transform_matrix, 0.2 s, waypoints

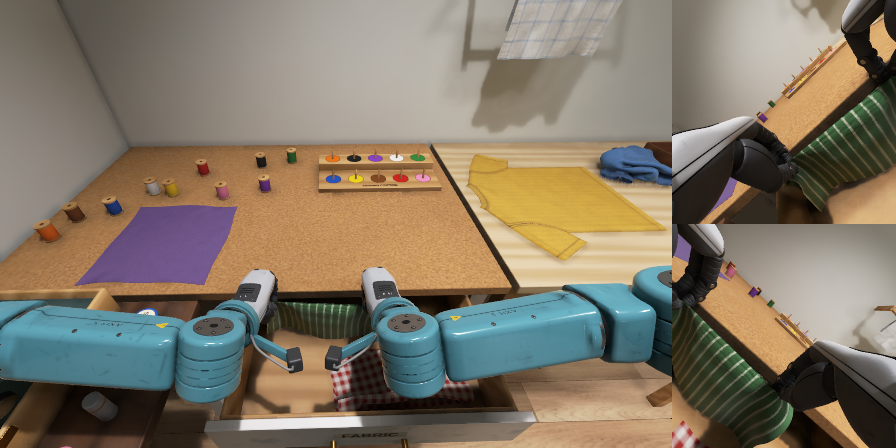R 523 -62 798, 34 1 -94, 94 2 34, 0, tips 9 51 121, 22 49 125, 4 63 124. L 518 121 797, 34 0 -94, -94 -1 -34, 0, tips 21 -44 121, 20 -61 124, 6 -47 125. Base. Head 0 40. Camera 201 0 1260, 76 0 -64, 0 -100 0
right matrix: -0.018 0.940 0.340 0.523 1.000 0.015 0.011 -0.062 0.005 0.340 -0.941 0.798; gripper: 0.000; thumb: 0.009 0.051 0.121; index: 0.022 0.049 0.125; middle: 0.004 0.063 0.124
left matrix: 0.013 -0.941 0.337 0.518 -1.000 -0.013 0.001 0.121 0.004 -0.337 -0.941 0.797; gripper: 0.000; thumb: 0.021 -0.044 0.121; index: 0.020 -0.061 0.124; middle: 0.006 -0.047 0.125
base: 0.000 0.000 0.000
head: 0.000 0.701

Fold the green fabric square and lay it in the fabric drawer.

right matrix: -0.018 0.956 0.292 0.511 1.000 0.017 0.007 -0.063 0.002 0.292 -0.956 0.796; thumb: 0.019 0.072 0.110; index: 0.019 0.031 0.116; middle: 0.004 0.055 0.121
left matrix: 0.017 -0.957 0.290 0.507 -1.000 -0.018 0.002 0.123 0.003 -0.290 -0.957 0.795; thumb: 0.019 -0.064 0.111; index: 0.020 -0.046 0.118; middle: 0.005 -0.037 0.119
